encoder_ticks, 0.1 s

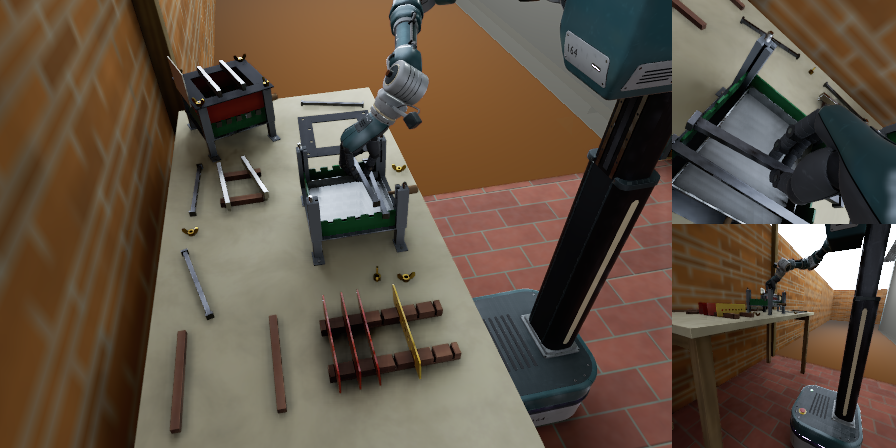R joints 73 47 -100 116 32 -67 84, 503 -91 939, -2 0 -100, 100 4 -2, 5, tips 14 35 124, 25 55 125, 6 56 125, -11 43 56, -22 42 50. Torso joints 801. Base. Camera 693 757 1594, -11 -72 -68, -98 19 -4
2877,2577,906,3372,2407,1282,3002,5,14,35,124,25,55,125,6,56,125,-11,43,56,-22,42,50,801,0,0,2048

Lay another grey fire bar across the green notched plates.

2877,2559,897,3368,2393,1259,3042,0,17,55,117,21,44,121,6,47,121,-11,43,55,-22,42,50,802,0,0,2048
